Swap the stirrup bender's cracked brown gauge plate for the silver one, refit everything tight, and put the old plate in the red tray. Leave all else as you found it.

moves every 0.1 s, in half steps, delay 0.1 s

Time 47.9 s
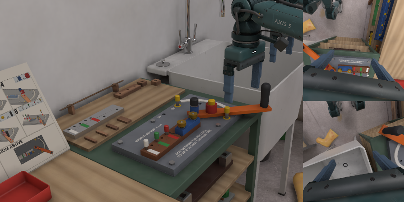C525 R617609567499600500428499430110e690566585 L556596460500600499428499430110e605555405

hold
R500496500 L500496500
R500484500e500484500 L500484500e500484500
R500468500e500468500 L500468500e500468500
R500454500e500456500 L500454500e500456500
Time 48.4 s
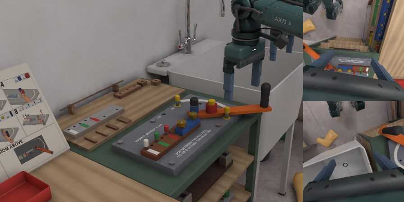C525 R617607567499600499428499430110e690565585 L556594460500600499428499430110e605554405

R500448500e500454497 L500446500e501452501
R500448500e500454497 L500448500e501452501
R500454500e500456500 L500456500e500456500
R500458500e500456500 L500458500e500458500
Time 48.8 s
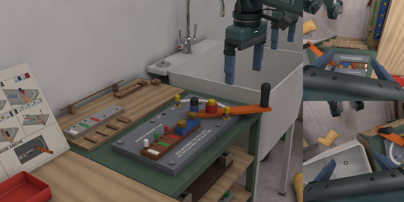C525 R617596567499600500428499430110e690555585 L556583460500600499428499431110e606544406

R500460500e500458500 L500460500e500458500
R500460500e500460500 L500462500e500460500
R500462500e500460500 L500462500e499460499
R500462500e500460500 L500462500e499460499
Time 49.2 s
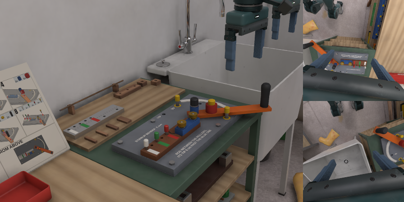C525 R617587567499600500428499430110e690546585 L556574460500600499428499430110e606535406

R500470500e500462503 L500468500e497462497
R500482500e500476503 L500482500e497476497
hold
hold
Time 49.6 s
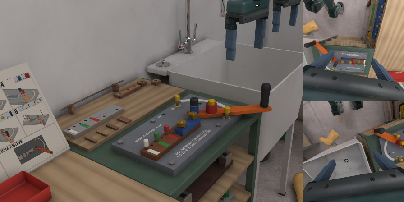C525 R617582567499600500428499430110e690538585 L556569460500600499428499430110e605528405

hold
hold
hold
B500501499
B501504496
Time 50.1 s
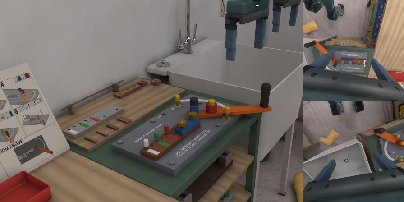C525 R617582567499600499428499430110e690539585 L556569460500600499428499430110e605528405

B502508492
B504513488
B505517483
B505521480
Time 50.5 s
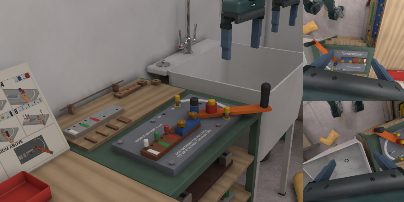C525 R616582567499600500427499432110e689539584 L553569462500600499427499432110e601528406

B506524476
B507528473
B509531470
B509533469
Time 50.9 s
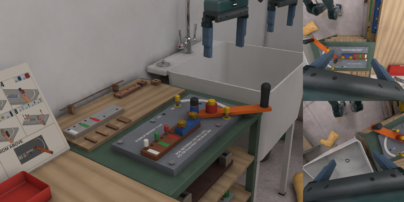C525 R613582568499600500422499437110e687539579 L543569467499600499422499437110e587528408

B510535466
B510536465
B511537463
B511538462
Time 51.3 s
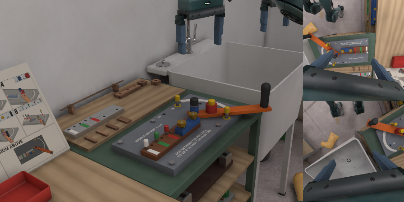C525 R608582569499600500416499445110e683539573 L529569476499600499416499445110e566528412

B511539462
B511539462
B511538463
B510537464
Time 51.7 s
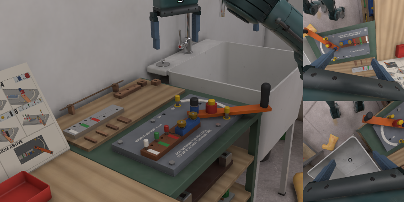C525 R604582571499600500411499455110e678539567 L514569487499600499411499455110e544528420

B509535466
B509533468
B509530471
B508527473
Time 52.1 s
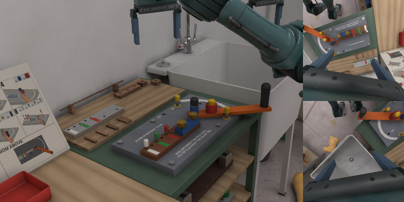C525 R599582573499600500407499464110e673539562 L501569499499600499407499464110e525528429

B506524476
B505521480
B504517484
B504513487
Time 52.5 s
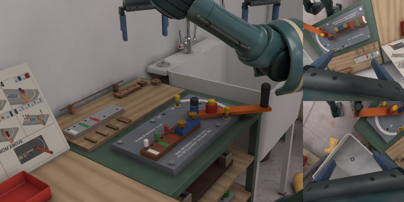C525 R597582575499600500404499471110e669539558 L493569508499600499404499471110e512528437

B503509491
hold
hold
hold
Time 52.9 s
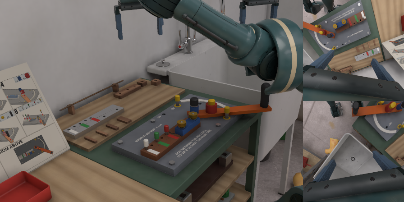C525 R595582577499600500404499474110e668539557 L490569512499600499404499474110e507528440

hold
hold
hold
hold
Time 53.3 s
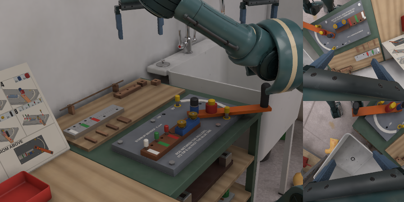C525 R595582576499600500404499474110e668539557 L491569512499600499404499474110e507528440

hold
L500502497500502500500
L498506493500506500500
L498514484499510499500e497510486
L497520477499516499500e497514480
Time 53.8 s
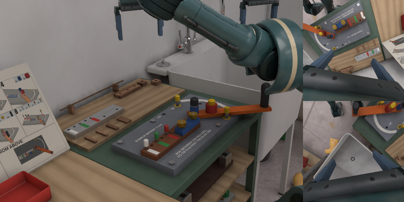C525 R596582576499600500404499474110e668539557 L490570511499600499403499476110e507529439

L497528472499522499500e495522473
L501536467499528499500e492530470
L505542466499534496500e490536468
L509548467499540496500e488542469
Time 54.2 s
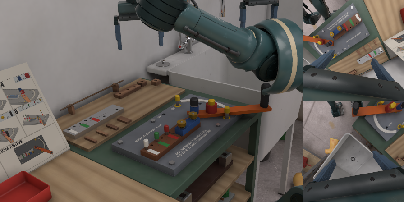C525 R596582576499600500404499474110e668539557 L490577505501600498400501494110e506533434

L517552471499546496500
L524556476500552494500e488550475
L531556483500558494500e486554480
L538558490500562494500e483558489
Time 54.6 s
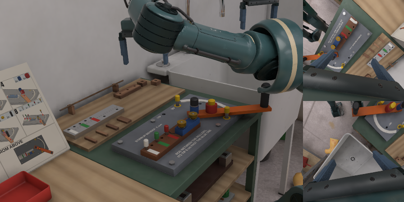C525 R596582576499600500404499474110e668539557 L494586499504600497403504524110e504543428

L544554495501566496500e484556493
L547550501504568496500e484558499
L551544505504568499500e485552507
L552540509506568500500e486546514
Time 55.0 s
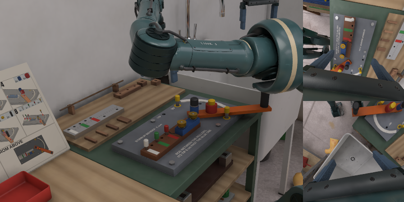C525 R596582576499600500404499474110e668539557 L504599498506600497429507571110e500555426

L551534511504566501500e486540517
L545526511504560501500e488534521
L541520509504556504500e489526520
L537516508504550504500e492520520
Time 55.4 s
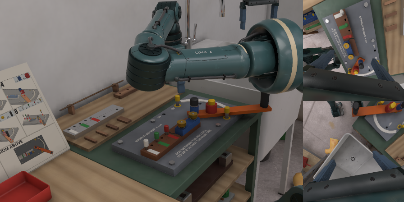C525 R596582576499600500404499474110e668539557 L514606501504600498469503595110e497564429

L531512508504542504500e493514516
L526508505503532503500e495510514
L517504503503522503500e496508510
L510502501501514501500
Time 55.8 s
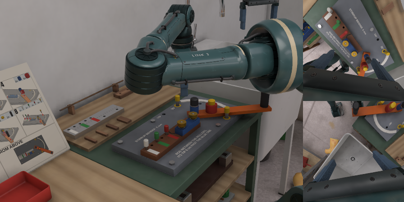C525 R596582576499600500404499474110e668539557 L521609502500600500498500600110e496567433

hold
hold
hold
L510500504500522500460
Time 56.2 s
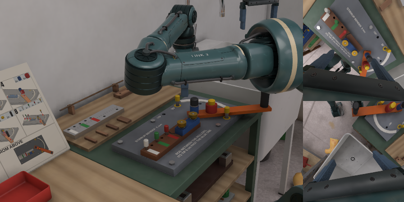C525 R596582576499600500404499474110e668539557 L521609502500600500502500600110e496568434

L523502508500548500460
L533508512499576501460
L533514512499596501460
L527528509500608500460
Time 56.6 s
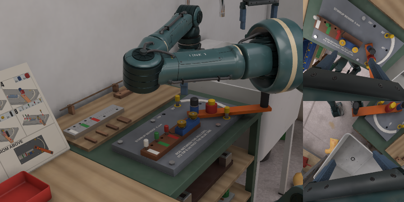C525 R596582576499600500404499474110e668539557 L526610504500600500542500591088e494569438

L514542505500610500460
L507550501500610500464
L503550500500602500500
L500542500500582500500
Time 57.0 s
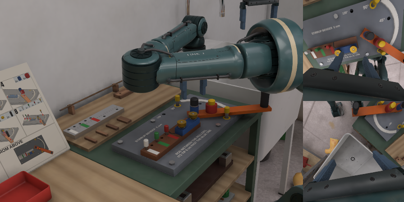C525 R596582576499600500404499474110e668539557 L529619505500600499594500533052e494570441

L499528501501558499500
L500514500501530499500
L500504500
hold
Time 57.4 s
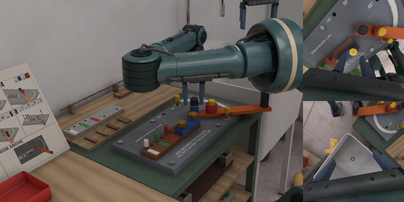C525 R596582576499600500404499474110e668539557 L529624505500600500600500498038e494570440

hold
L500526500500482500500
L500552500500468500500
L500556500500474500500
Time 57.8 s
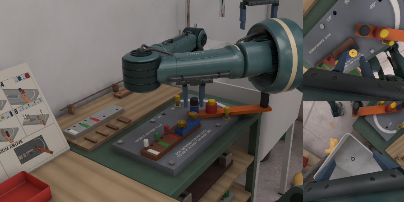C525 R596582576499600500404499474110e668539557 L529628505500600500600500506038e494570440

L500542500
L500524500
L500508500500500500462
hold
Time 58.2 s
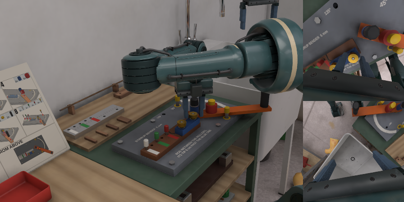C525 R596582576499600500404499474110e668539557 L529635505500600500599500514038e494571440

hold
hold
hold
hold
L501500501500452500500
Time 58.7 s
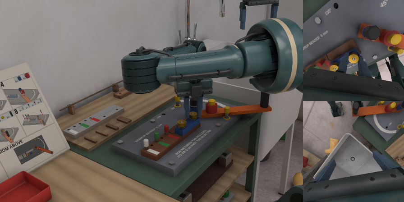C525 R595582576499600500404499474110e668539557 L529635505500600500599500514027e494571440

L501500501500404500500
L501500501500382500500
L501500501501380499500
L501500501501378499500
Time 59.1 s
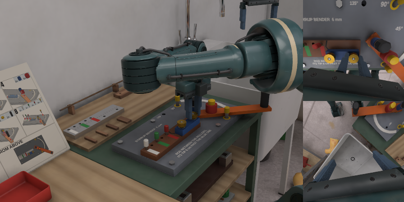C525 R595582576499600500404499474110e668539557 L529635505499600500570501571027e493571441

L501500501501378499500
L501500501501380499500
L500500500501382499500
L501500499501382499500
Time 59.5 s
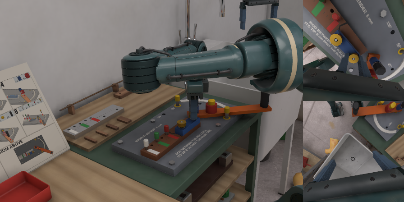C525 R595582576499600500404499474110e668539557 L529635505499600499489501599027e493571441

L501500499501380499500
L501500499501380499500
L501500499501380499500
L501500499500380497500
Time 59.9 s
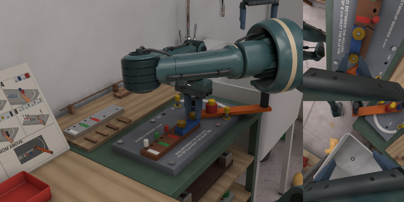C525 R595582576499600500404499474110e668539557 L529635506499600499417500556027e493571441

L501500499500380497500
L501500499500380497500
L503500500500382497500
L503500500500382497500
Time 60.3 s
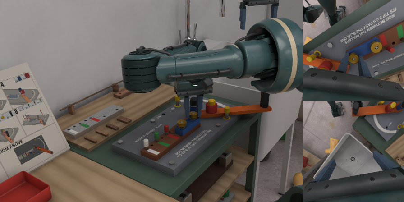C525 R596582576499600500404499474110e668539557 L529635506499600500404499473027e493571441

L503500500500380497500
L503500500500378497500
L503500500503380497500
L503500500503380497500
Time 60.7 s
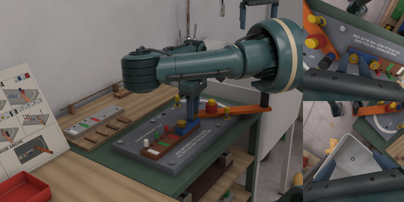C525 R595582576499600500404499474110e668539557 L529635505499600499460499408027e493571441

L503500500503380497500
L503500500501382499500
L503500500501388499500
L503500500501428499500
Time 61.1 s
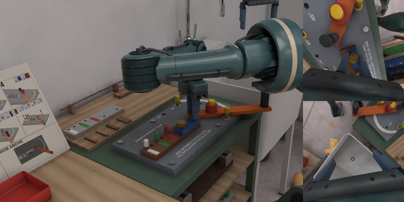C525 R595582576499600500404499474110e668539557 L529635505499600499543500410027e493570441

L503500500501472499510
L503500500501496499507
hold
hold
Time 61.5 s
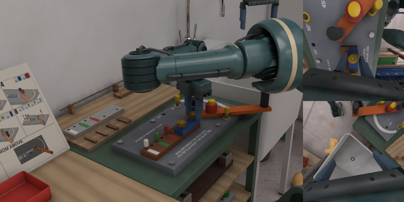C525 R596582576499600500404499474110e668539557 L529635505500600500562500421034e493570441

L499500501500508500500
L499500501500548500500
L500500500501592501500e500504497
L500500500501614501500
